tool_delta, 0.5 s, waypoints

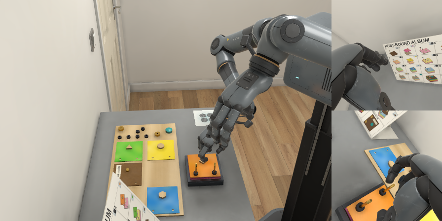R 145 888 961, 1 100 -1, -86 1 -52, 29, tips 17 15 108, 27 78 109, 6 44 75, -13 40 67. L 140 491 635, 0 100 0, 79 0 61, 96, tips 17 13 122, 29 -106 123, 6 -107 125, -18 -107 121. Base. Camera 1858, -2 58 82, 100 3 0

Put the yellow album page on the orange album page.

R315547490500499524501t500500500i500500500m500500500r500500500 L500500500 B500500500
